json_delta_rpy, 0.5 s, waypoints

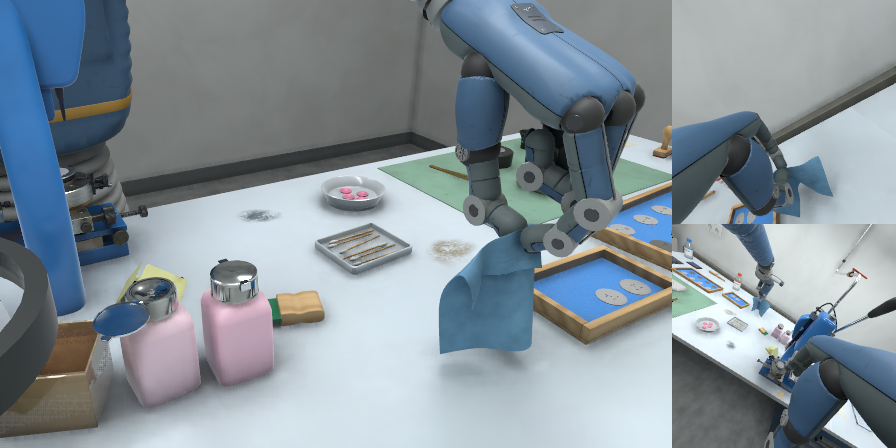R 416 -11 254, 0 0 -100, 100 0 0, 154, tips 26 -17 196, 37 167 199, 7 168 200, -22 168 194. L 1053 312 121, 11 2 -99, -99 -13 -11, 0, tips 30 -63 175, 33 -88 178, 11 -72 101, -19 -69 90. Camera 1313 -66 346, -74 50 -44, 55 84 3

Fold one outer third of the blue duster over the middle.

{"right": {"position": {"x": 0.1, "y": 0.2, "z": -0.1}, "rotation": {"roll": 0.1, "pitch": 0.0, "yaw": 0.0}}, "left": {"position": {"x": -0.9, "y": 0.3, "z": -1.9}, "thumb": {"thumb_x": 1.0, "thumb_y": -9.0, "thumb_z": -4.0}, "index": {"index_x": 2.1, "index_y": 8.2, "index_z": -4.4}, "middle": {"middle_x": 0.0, "middle_y": 0.1, "middle_z": 0.2}, "ring": {"ring_x": 0.0, "ring_y": 0.2, "ring_z": 0.2}}}
